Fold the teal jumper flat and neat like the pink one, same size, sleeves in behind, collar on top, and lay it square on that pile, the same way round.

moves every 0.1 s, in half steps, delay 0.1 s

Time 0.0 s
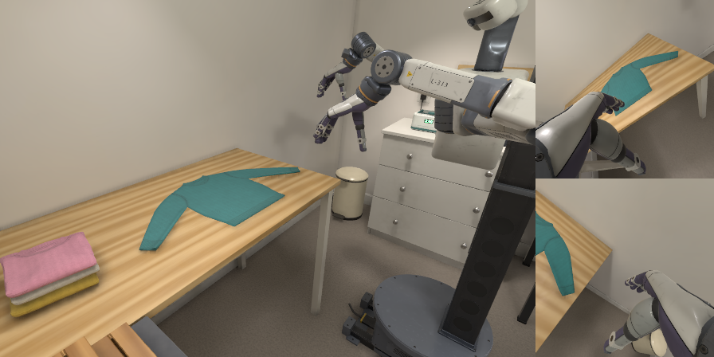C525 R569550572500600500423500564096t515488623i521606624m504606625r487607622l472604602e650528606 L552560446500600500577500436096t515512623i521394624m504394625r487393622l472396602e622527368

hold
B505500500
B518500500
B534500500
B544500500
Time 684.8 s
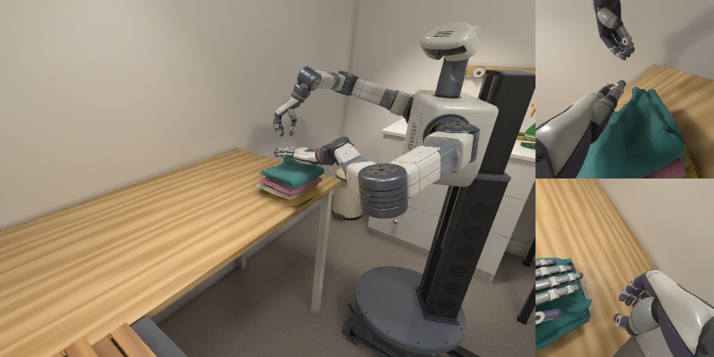C525 R521582546512599490402513515022t515528625i521565625m504565626r487566622l472567609e592543612 L531609512468590531565544439030t556396574i526357597m504345600r482355597l460377585e560570400

L512536526499504498500
L508538512
L503532505
hold
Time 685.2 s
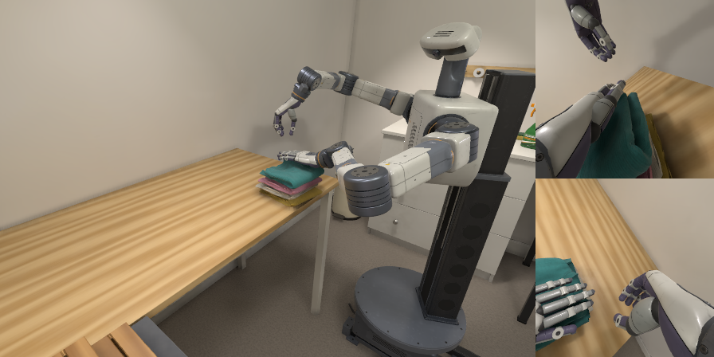C525 R521582546512599490402513515022t515528625i521565625m504565626r487566622l472567609e592543612 L533617517470590531564543437030t556396574i526357597m504345600r482355597l460377585e558576403

L501504502
hold
L500500500
hold
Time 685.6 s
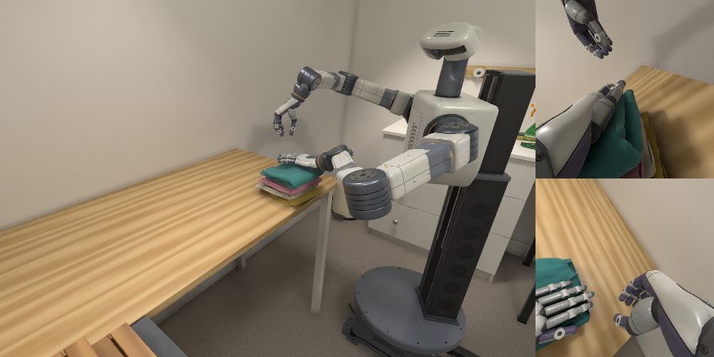C525 R521582546512599490402513515022t515528625i521565625m504565626r487566622l472567609e592543612 L533618517469590531564543437030t556396574i526357597m504345600r482355597l460377585e558576404

hold
L500506500
L500510500
L500514500
L500512500
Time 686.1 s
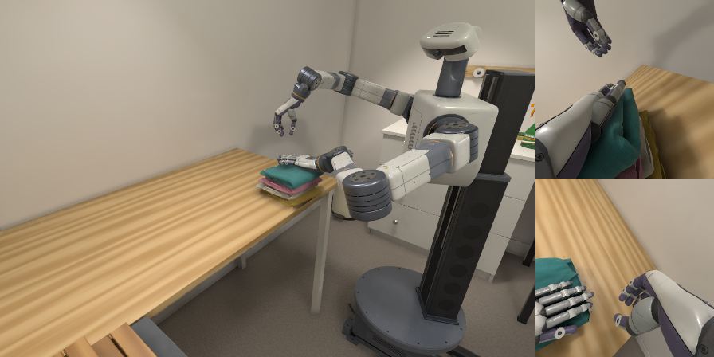C525 R521582546512599490402513515022t515528625i521565625m504565626r487566622l472567609e592543612 L533620517470590531564543437030t556396574i526357597m504345600r482355597l460377585e559577404

L502512499
L502512499
L500512500
L500512500
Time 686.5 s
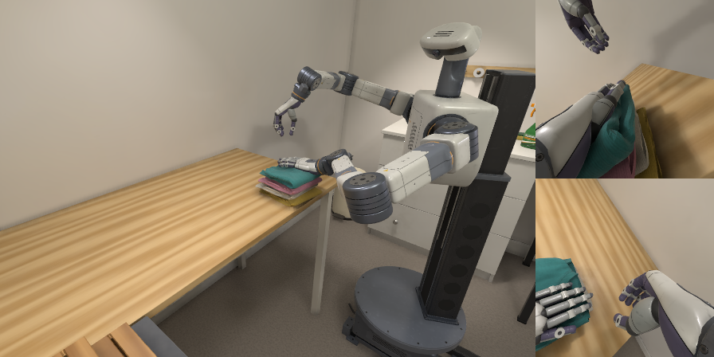C525 R521582546512599490402513515022t515528625i521565625m504565626r487566622l472567609e592543612 L533622517469590531564543437030t556396574i526357597m504345600r482355597l460377585e559579404

L500512500
L502514499
L502514499i501500500
L500512500
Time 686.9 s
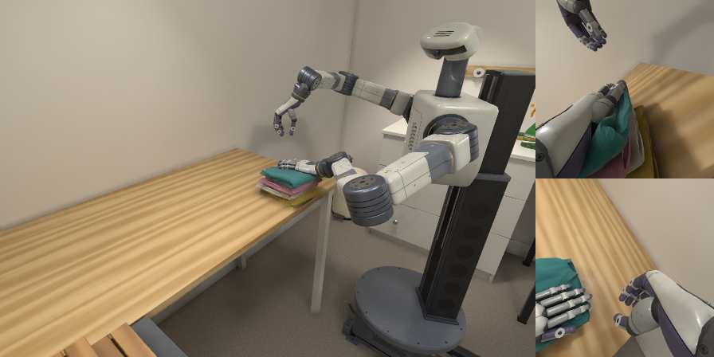C525 R521582546512599490402513515022t515528625i521565625m504565626r487566622l472567609e592543612 L533624517469590531564544437031t556396574i526356596m504345600r482355597l460377585e559580404

L500512500
Lt500501501
Li500501502m500501500r500500501
L499512498m500501500
Lm500501500
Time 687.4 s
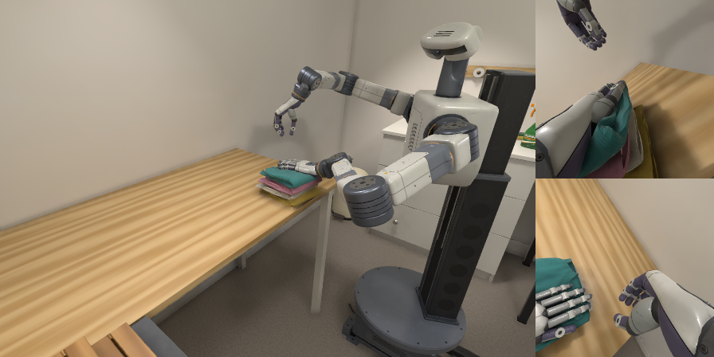C525 R521582546512599490402513515022t515528625i521565625m504565626r487566622l472567609e592543612 L533624517470590531564544437031t555396575i527355595m504346601r482354597l460377585e560581403

Lt501500500i500502503m500500498
L500514500m500500498
Lm500499496
Li501503502m500498495
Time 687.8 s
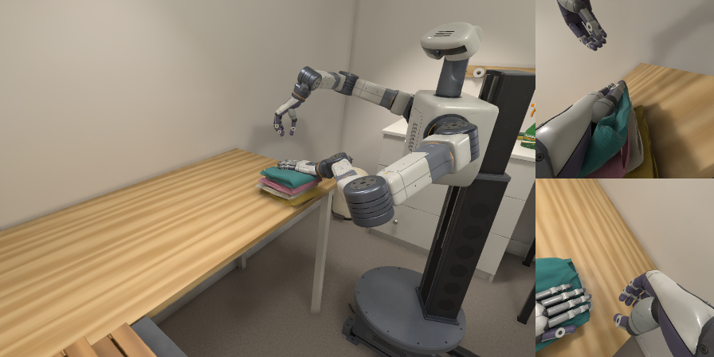C525 R521582546512599490402513515022t515528625i521565625m504565626r487566622l472567609e592543612 L533624517469590532564544437031t556396575i526355596m504347602r482355597l460377585e560581404

Li501503502m500497493r500501501
Lt501500500i501503501m500499499
hold
Lm500501502
